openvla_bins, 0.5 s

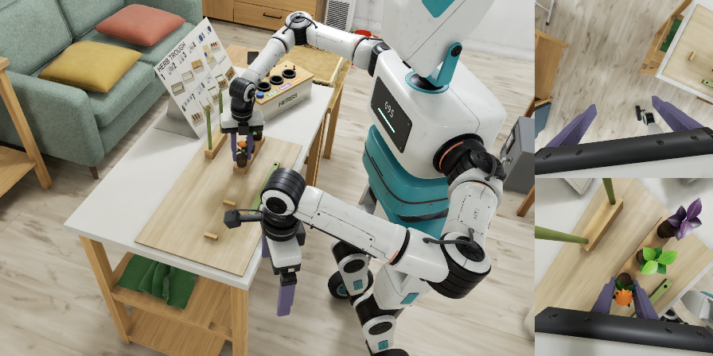R -85 -74 1505, -4 72 70, 98 -10 16, 36. L 16 206 913, -4 71 70, -22 -69 69, 128. Base. Camera 1874, 4 -71 -70

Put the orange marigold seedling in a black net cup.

129 102 101 128 128 128 65 128 128 128 128 128 128 255 128 128 128
